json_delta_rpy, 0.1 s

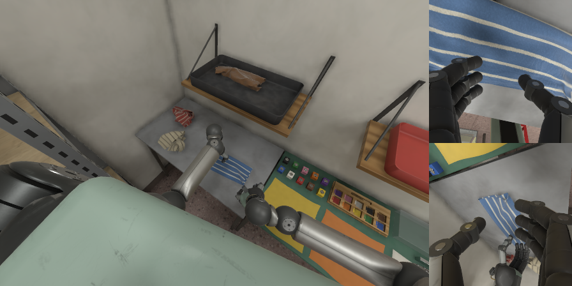R 390 -29 142, 54 9 -84, -74 52 -42, 40, tips 0 -30 145, 23 27 147, 0 28 146, -23 28 147. L 527 182 60, -1 -8 -100, 10 -99 8, 49, tips 0 34 145, 23 -33 147, 0 -33 147, -23 -33 147. Base. Head 23 54. Camera 121 28 829, 53 23 -81, 39 -92 0

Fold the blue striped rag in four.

{"right": {"position": {"x": -1.4, "y": -2.6, "z": 4.9}, "rotation": {"roll": 0.3, "pitch": 0.2, "yaw": -0.8}}, "left": {"position": {"x": 3.5, "y": -8.3, "z": -2.9}, "rotation": {"roll": 1.4, "pitch": -0.1, "yaw": -3.2}, "grip": 0.40}}
